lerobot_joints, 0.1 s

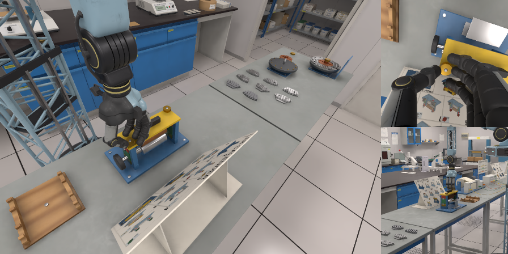R joints 28 57 0 124 -2 0 -96, 481 -234 181, 0 0 -100, 36 93 0, 21, tips 0 -19 175, 30 14 176, 0 25 178, -30 14 176. Torso joints 883. Camera 700 -562 626, -8 70 -71, 97 21 9
{"j1.pos": 28.5, "j2.pos": 56.9, "j3.pos": -0.4, "j4.pos": 123.6, "j5.pos": -1.9, "j6.pos": -0.4, "j7.pos": -95.5, "grip.pos": 14, "thumb_x.pos": 0.0, "thumb_y.pos": -19.1, "thumb_z.pos": 174.5, "index_x.pos": 30.3, "index_y.pos": 13.8, "index_z.pos": 176.1, "middle_x.pos": 0.0, "middle_y.pos": 24.9, "middle_z.pos": 178.3, "ring_x.pos": -30.3, "ring_y.pos": 13.9, "ring_z.pos": 175.8, "t1.pos": 883.0}

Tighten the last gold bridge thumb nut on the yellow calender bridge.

{"j1.pos": 28.6, "j2.pos": 57.0, "j3.pos": -0.1, "j4.pos": 123.5, "j5.pos": 11.3, "j6.pos": -0.4, "j7.pos": -80.7, "grip.pos": 4, "thumb_x.pos": 0.0, "thumb_y.pos": -10.4, "thumb_z.pos": 170.7, "index_x.pos": 30.3, "index_y.pos": 13.7, "index_z.pos": 176.1, "middle_x.pos": 0.0, "middle_y.pos": 15.4, "middle_z.pos": 175.4, "ring_x.pos": -30.3, "ring_y.pos": 13.7, "ring_z.pos": 175.8, "t1.pos": 882.9}
